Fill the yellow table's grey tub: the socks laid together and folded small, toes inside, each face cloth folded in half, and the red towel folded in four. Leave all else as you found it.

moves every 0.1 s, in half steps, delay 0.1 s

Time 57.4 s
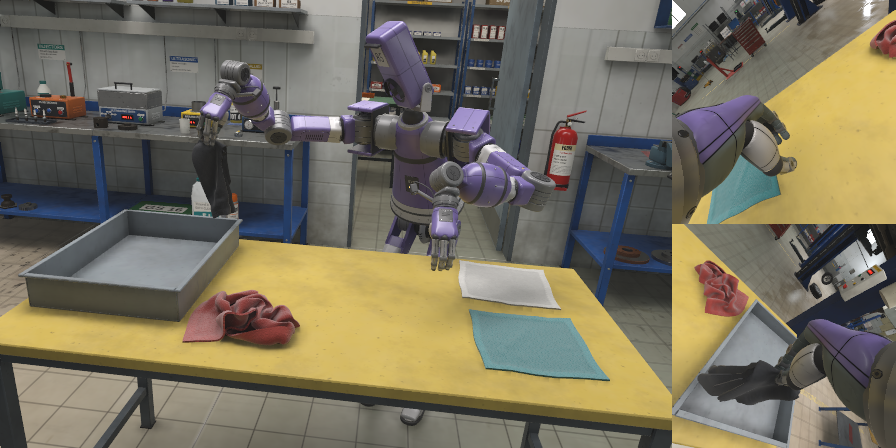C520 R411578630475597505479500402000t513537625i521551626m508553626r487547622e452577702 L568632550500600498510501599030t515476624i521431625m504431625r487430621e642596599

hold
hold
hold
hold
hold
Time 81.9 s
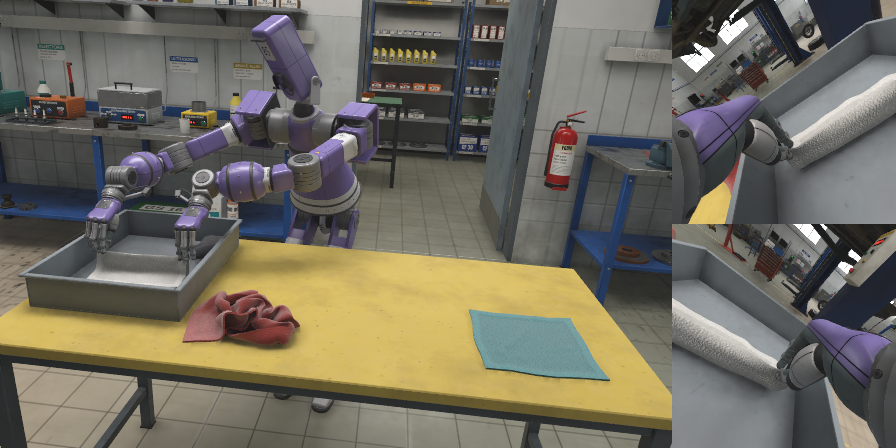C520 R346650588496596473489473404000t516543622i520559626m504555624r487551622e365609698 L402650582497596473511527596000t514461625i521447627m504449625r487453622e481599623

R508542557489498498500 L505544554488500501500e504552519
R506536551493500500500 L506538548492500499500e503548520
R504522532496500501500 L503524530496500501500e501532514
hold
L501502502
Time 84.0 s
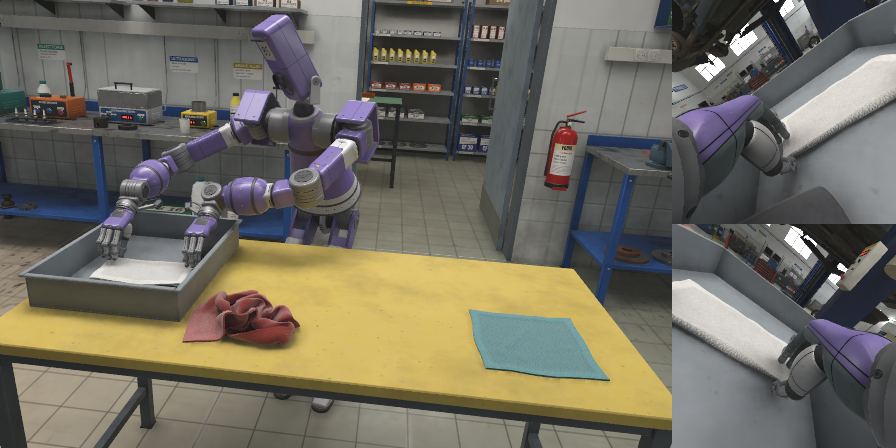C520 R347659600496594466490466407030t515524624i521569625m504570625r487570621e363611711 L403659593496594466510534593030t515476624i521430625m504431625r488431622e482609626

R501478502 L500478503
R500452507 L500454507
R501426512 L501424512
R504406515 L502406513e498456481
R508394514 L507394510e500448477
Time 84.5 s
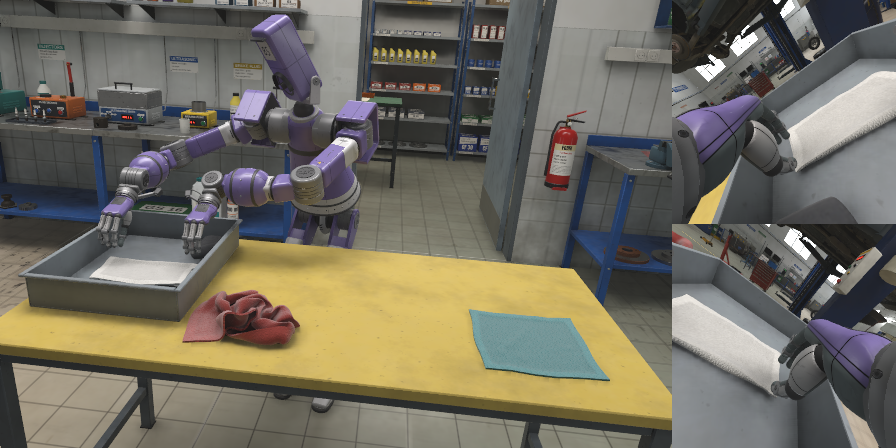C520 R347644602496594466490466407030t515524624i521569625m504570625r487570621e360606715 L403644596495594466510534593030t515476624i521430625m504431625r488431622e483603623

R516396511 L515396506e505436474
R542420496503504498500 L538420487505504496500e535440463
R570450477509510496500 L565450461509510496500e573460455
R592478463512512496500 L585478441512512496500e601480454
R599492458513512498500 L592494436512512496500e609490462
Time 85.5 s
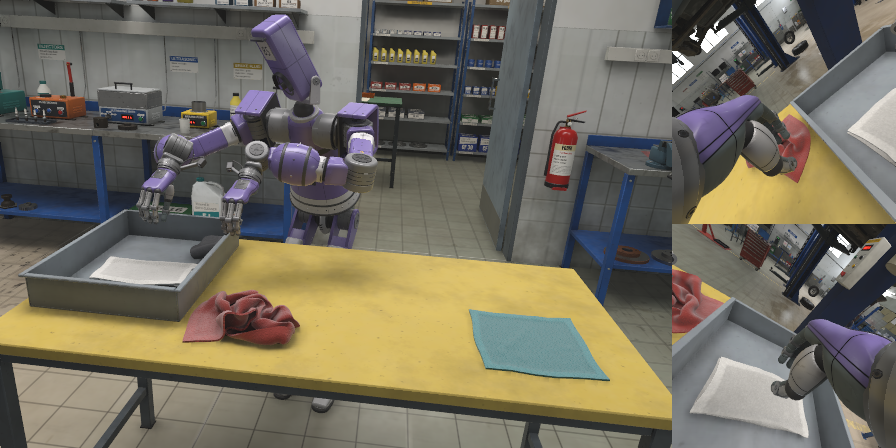C520 R388625588496598482471482406030t515524624i521569625m504570625r487570621e369606687 L440625573496598482528518594030t515476624i521430625m504431625r488431622e525591609

R597500459510512497500 L590500437512512496500e586488508
R599500458512512496500 L591500434512512496500e578486511
R597500459512512499500 L589500435510512497500
R597500459512512499500 L589498435510512497500
R595498461510512497500 L586498438510512497500
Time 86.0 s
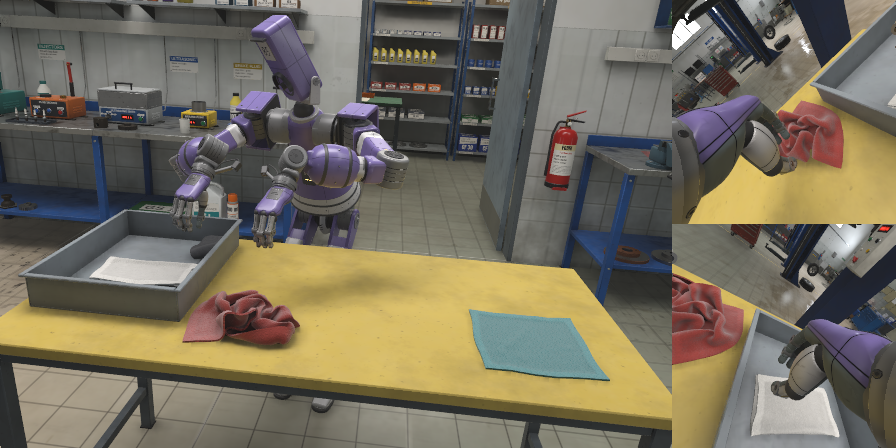C520 R414625577497600493460493409030t515524624i521569625m504570625r487570621e387604664 L464625556498600493539507592030t515476624i521430625m504431625r488431622e544588611

R582500466509510496500e571478444 L575500446509510498500
R562500473506508498500 L559500458506508498500
R536500485 L535500476503506498500
R515500496502502499500
L502500499500500500500
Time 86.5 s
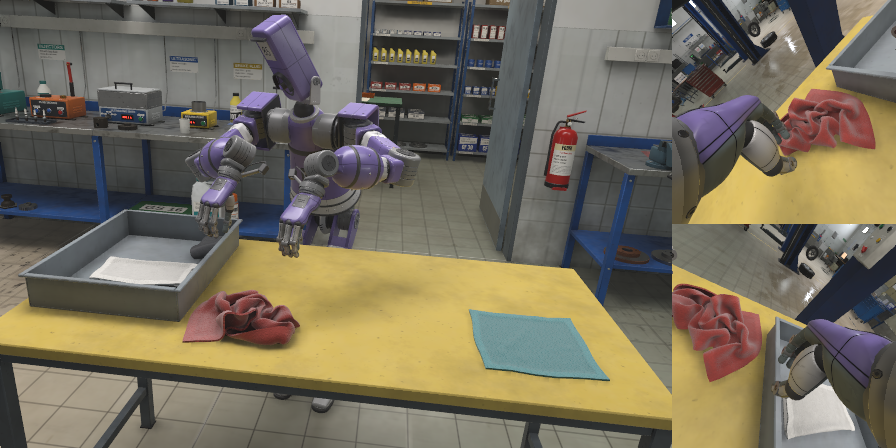C520 R428625572499600499454498411030t515524624i521569625m504570625r487570621e400601655 L478625547499600498546502589030t515476624i521430625m504431625r488431622e550586613

hold
hold
B500501500
B500503501
B500506503
R502500499 B500509505
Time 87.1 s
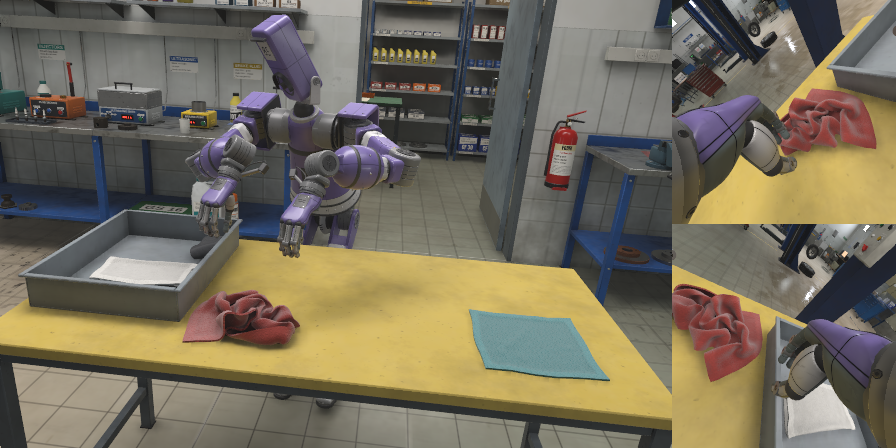C520 R429625572499600499454498411030t515524624i521569625m504570625r487570621e401601654 L478625546499600498545502589030t515476624i521430625m504431625r488431622e551587613

B501512506
B501515506
B501518507
B501521509
B501523510
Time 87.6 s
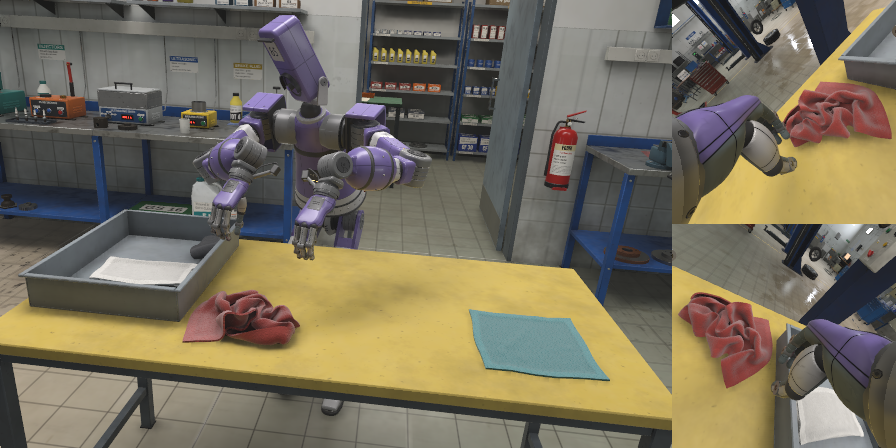C520 R440625567499600499457498410030t515524624i521569625m504570625r487570621e411601648 L490625543499600498543502590030t515476624i521430625m504431625r488431622e562587611

B501525511
B501527512
B501529513
B501531514
B501534515
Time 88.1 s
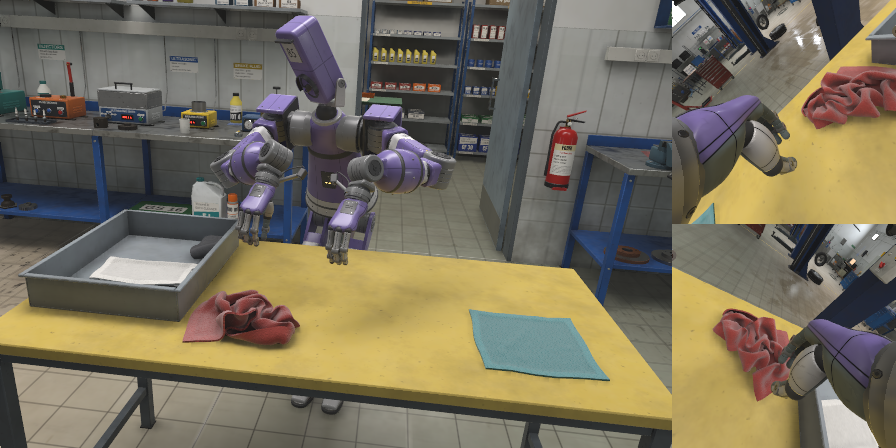C520 R460625559499600499461498408030t515524624i521569625m504570625r487570621e428601639 L511625538499600498539502592030t515476624i521430625m504431625r488431622e581587609

B501535516
B501536516
B501536516
B501539517
B501540518
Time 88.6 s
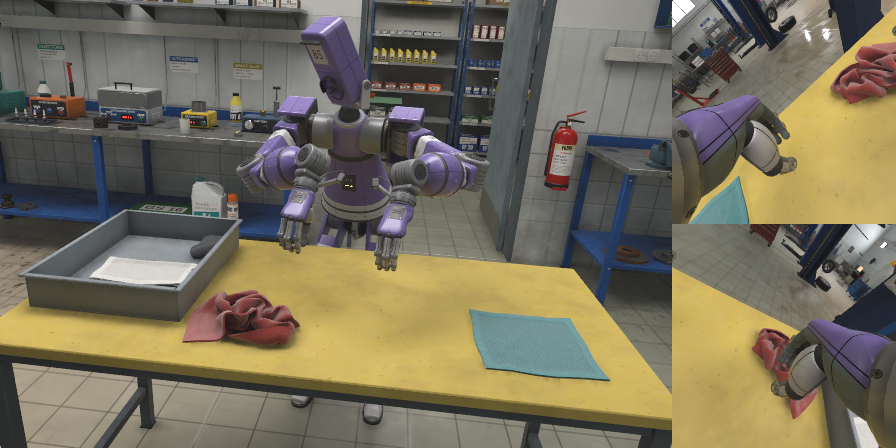C520 R488625551500600499466498406030t515524624i521569625m504570625r487570621e452601628 L540625532499600498533502594030t515476624i521430625m504431625r488431622e606587607

B501539518
B501539517
B501539517
B501540518
B501540518
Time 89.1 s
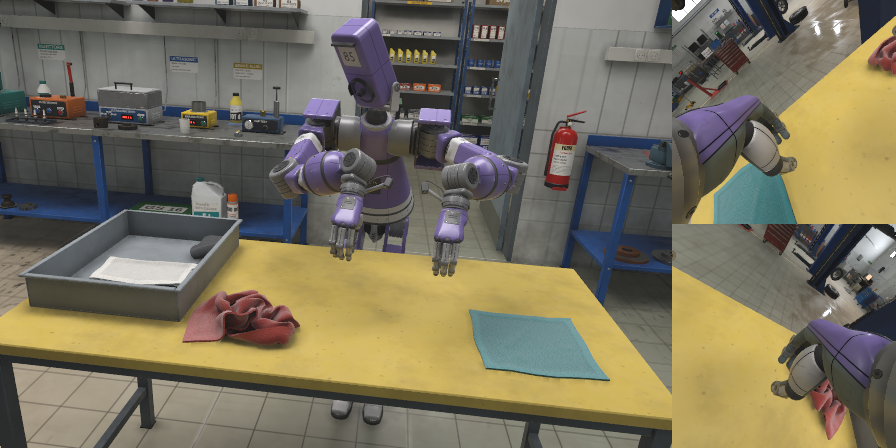C520 R519625543500600499473498404030t515524624i521569625m504570625r487570621e478601618 L572625528499600498527502596030t515476624i521430625m504431625r488431622e633587608

B501539517
B501538517
B501537517
B501535516
B502534515
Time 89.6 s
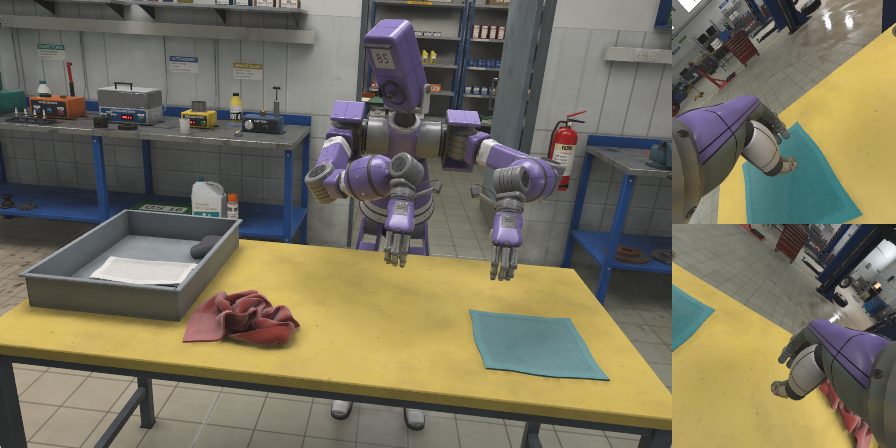C520 R550625538500600499479498402030t515524624i521569625m504570625r487570621e503601610 L604625526499600498521502598030t515476624i521430625m504431625r488431622e659587609

B502533514
B501532514
B501530513
B501527512
B501524511
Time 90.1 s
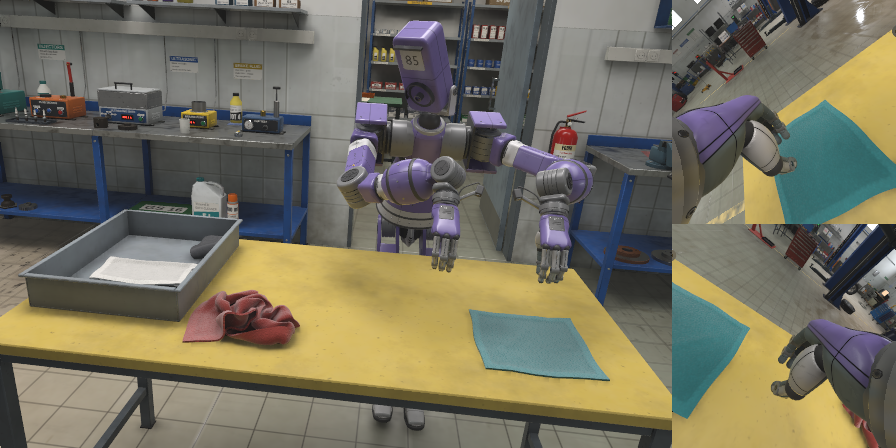C520 R575625535500600498484498401030t515524624i521569625m504570625r487570621e524601604 L630625526499600498516502599030t515476624i521430625m504431625r488431622e679587612

B500522510
B500520509
B501518508
B501515507
B501512505
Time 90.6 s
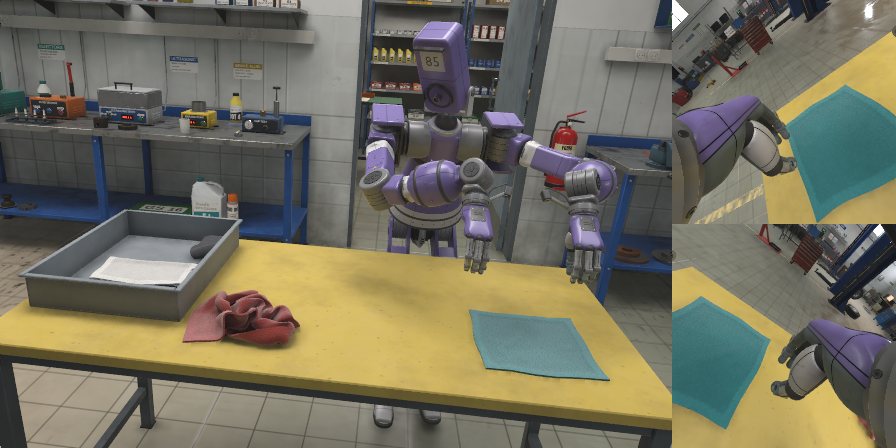C520 R592625533500600498488498401030t515524624i521569625m504570625r487570621e538601601 L647625527499600498512502599030t515476624i521430625m504431625r488431622e693587614

B500509504
B500506503
B500503502
hold
hold
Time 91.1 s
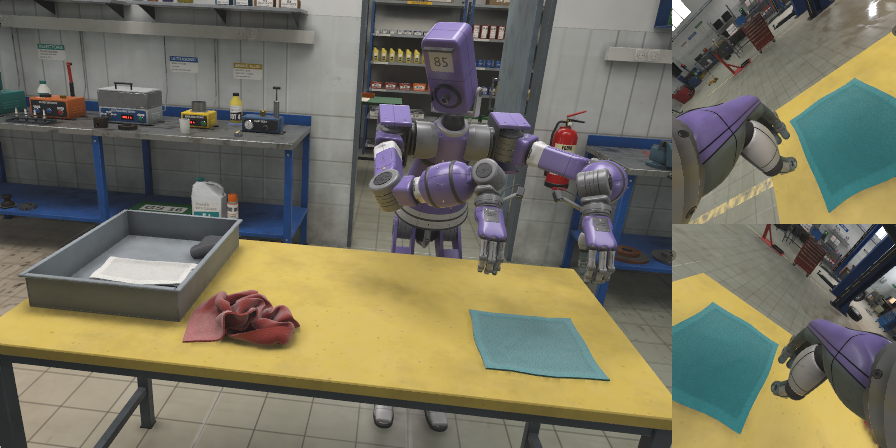C520 R597625533500600498489498401030t515524624i521569625m504570625r487570621e541601601 L652625527499600498511502599030t515476624i521430625m504431625r488431622e696587615

hold
hold
hold
R499524486 L498524487
R497552472 L497552472
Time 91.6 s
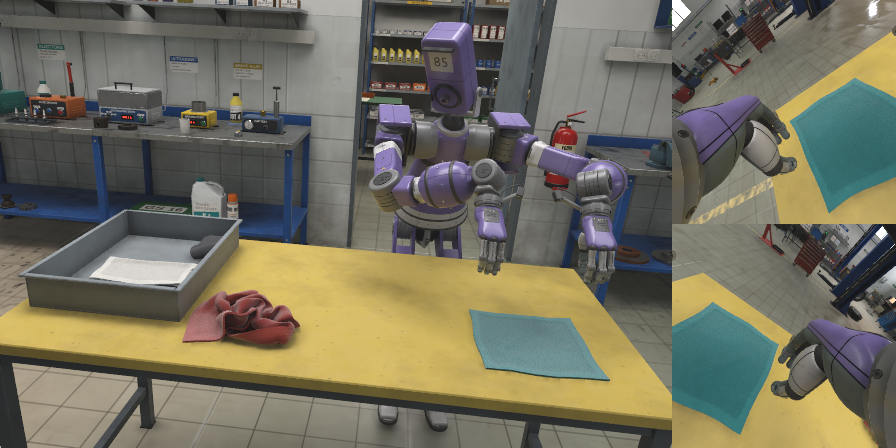C520 R597627532500600498489498401030t515524624i521569625m504570625r487570621e542601601 L652627526500600498511502599030t515476624i521430625m504431625r488431622e695587614

R494576459 L496576458
R495590451 L494588449
R497590452 L492590453
R495590456 L494590459
R497576470 L497576470
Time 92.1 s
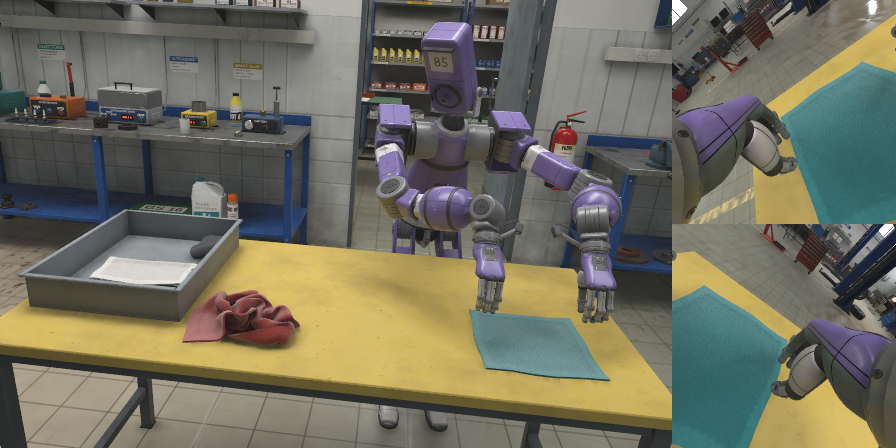C520 R596649520500600499489499401030t515524624i521569625m504570625r487570621e549607602 L650649514499600499511501599030t515476624i521430625m504431625r488431622e684597608

R498568481 L498568481e466522485
R500554493 L498554491
R500544497 L500544497
R500526500 L500526500
hold
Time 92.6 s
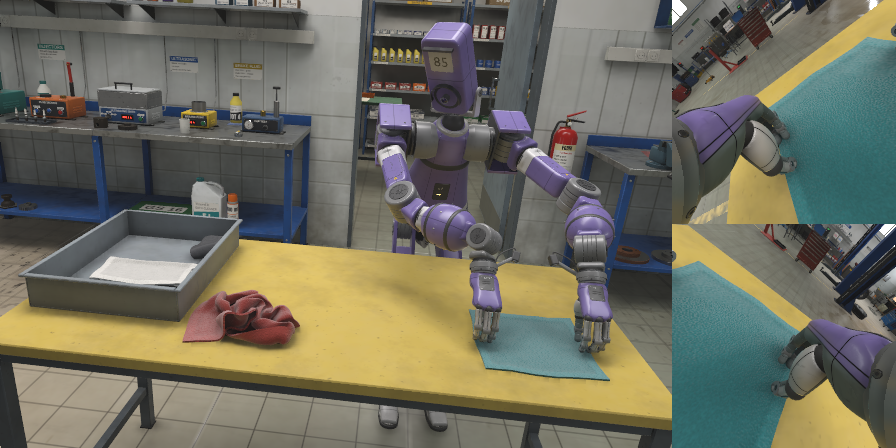C520 R595662518500600498489498401030t515524624i521569625m504569625r487570621e553610604 L650662512499600498511502599030t515476624i521431625m504431625r488431622e678601606

R500506500 Lt500499500r500501500
L500506500502500499500t501493499i500503500m500501500r500504500
Lt501488498i500506499m500503500
Lt501486496i499508498m500504499r500504500
Lt500492498i500505499r500503500
Rm501500501 Lt500499500i500502500m500501500r500503500
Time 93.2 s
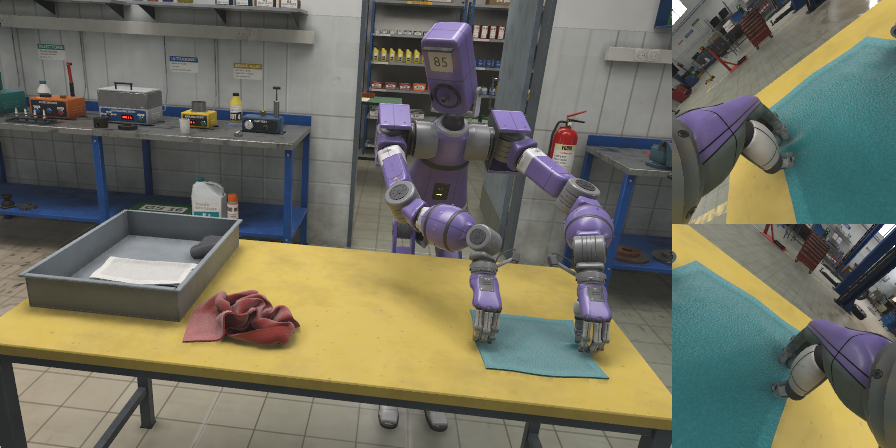C520 R596662518500600498489498401030t515524624i521569625m504569625r487570621e553610604 L650662512500600498511502599013t516464622i521437624m504434624r488435622e677602606

Lt500505502i500499501
Rt501505500i500496500m500496500r500495500 Lt500499500i500502500m500501500r500502500
Rm500495500 Lt501488496i500508498m500505499
Rt500505500i500496500m500495500r500495500 Lt502480492i500512496m500507498r500502500
Rt500504500i500496500m500495500r500495500 Lt502482493i499511497m500507499
